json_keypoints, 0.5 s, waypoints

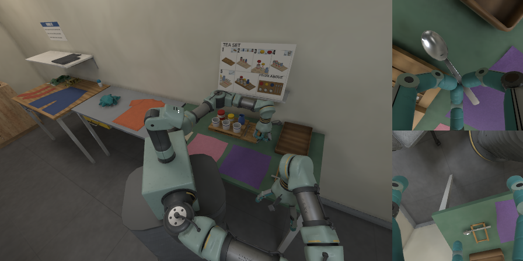R 410 -191 197, 0 0 -100, 0 100 0, 142, tips 0 -82 147, 71 41 147, -71 41 147. L 576 275 64, 1 0 -100, 37 -93 0, 5, tips 0 15 132, 7 -6 132, -6 -5 132. Base. Camera 120 -455 892, 5 75 -66, 98 -18 -13
{"right": {"points": [410.2, -191.3, 316.7, 410.0, -272.4, 196.7, 409.9, -110.3, 196.7], "thumb": [0.0, -81.8, 146.7], "index": [70.7, 40.8, 146.7], "middle": [-70.7, 40.8, 146.7]}, "left": {"points": [574.9, 274.2, 183.9, 580.6, 263.1, 63.9, 571.4, 286.4, 63.9], "thumb": [0.0, 14.9, 132.1], "index": [7.4, -5.5, 131.5], "middle": [-5.7, -4.7, 132.0]}, "base": [0.0, 0.0, 0.000]}

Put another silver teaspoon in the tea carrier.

{"right": {"points": [410.1, -190.8, 316.8, 409.9, -272.0, 196.9, 409.9, -109.9, 196.8]}, "left": {"points": [557.6, 358.7, 174.4, 565.4, 352.2, 54.4, 551.8, 366.9, 54.4], "thumb": [0.0, 12.3, 130.8], "index": [4.6, -3.1, 129.4], "middle": [-3.1, -1.8, 129.4]}, "base": [0.0, -0.1, 0.000]}
